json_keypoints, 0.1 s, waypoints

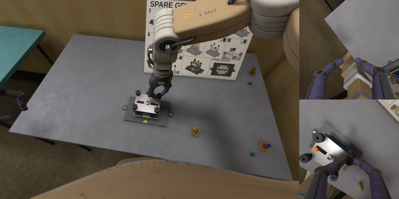R 401 -71 111, 0 0 -100, 40 -92 0, 16, tips 0 -16 145, 0 17 146. L 308 398 218, 0 0 -100, 68 -73 0, 29, tips 0 23 146, 0 -22 146. Base. Head -5 60. Camera 87 -3 624, 50 -4 -87, -8 -100 0
{"right": {"points": [401.4, -71.9, 230.7, 394.1, -54.7, 110.8, 408.7, -88.0, 110.6], "thumb": [0.0, -16.4, 145.5], "index": [0.0, 16.5, 146.4]}, "left": {"points": [307.6, 398.2, 338.2, 324.4, 380.4, 218.3, 291.4, 416.1, 218.2], "thumb": [0.0, 23.0, 146.2], "index": [0.0, -22.2, 146.5]}, "base": [0.0, 0.0, 0.000], "head": [-0.085, 1.045]}

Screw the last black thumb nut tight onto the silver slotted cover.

{"right": {"points": [400.6, -71.9, 231.3, 401.6, -60.8, 111.3, 399.8, -82.0, 111.3], "thumb": [0.0, -1.3, 139.0], "index": [0.0, -6.9, 135.4]}, "left": {"points": [307.4, 398.0, 338.3, 324.4, 380.2, 218.3, 291.0, 416.2, 218.3], "thumb": [0.0, 23.1, 146.2], "index": [0.0, -22.0, 146.4]}, "base": [0.1, -0.4, 0.000], "head": [-0.091, 1.046]}
